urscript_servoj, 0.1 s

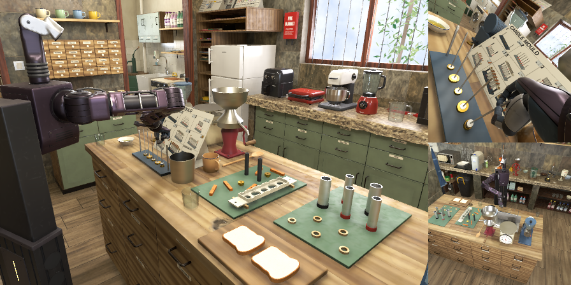R joints 91 40 -116 107 36 -54 88, 549 -109 1038, 9 1 -100, 99 9 9, 0, tips 15 32 90, 16 44 92, 5 37 56, -9 34 50, -18 34 45. Torso joints 815. Base. Camera -585 -987 1537, 84 43 -33, 46 -89 -1
servoj([1.5903, 0.6920, -2.0261, 1.8626, 0.6237, -0.9498, 1.5412])
rq_move(255)
set_thumb([0.015, 0.032, 0.090])
set_index([0.016, 0.044, 0.092])
set_middle([0.005, 0.037, 0.056])
set_ring([-0.009, 0.034, 0.050])
set_little([-0.018, 0.034, 0.045])
set_torso([0.815])
set_base([0.000, 0.000, 0.0000])

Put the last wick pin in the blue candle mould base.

servoj([1.5871, 0.6911, -2.0296, 1.8626, 0.6167, -0.9479, 1.5472])
set_thumb([0.015, 0.034, 0.089])
set_index([0.017, 0.041, 0.090])
set_little([-0.018, 0.034, 0.046])
set_base([0.000, 0.000, -0.0001])
